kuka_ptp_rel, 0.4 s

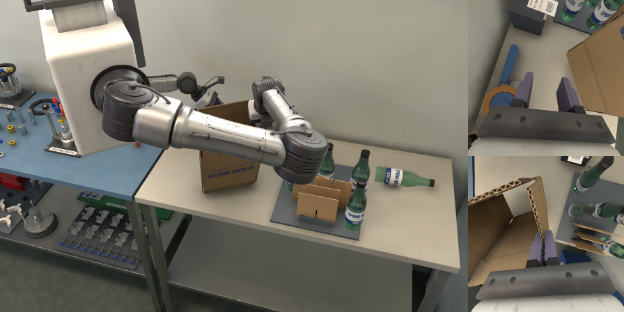R joints 73 32 -94 112 69 -61 9, 451 -23 1203, 10 38 -92, 96 -26 0, 3. L joints -12 35 -8 107 49 -46 -24, 427 307 1037, 59 -39 -71, -54 -84 1, 44. Torso joints 647. Base. Camera -27 -1029 2039, 27 71 -66, 93 -37 -3

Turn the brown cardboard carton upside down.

R: PTP_REL {A1 5.07, A2 -16.57, A3 -2.25, A4 -14.34, A5 8.07, A6 -14.82, A7 -1.34}
R: GRIP(0.5)
L: PTP_REL {A1 0.06, A2 -0.03, A3 -0.03, A4 -0.03, A5 -0.02, A6 0.00, A7 0.00}
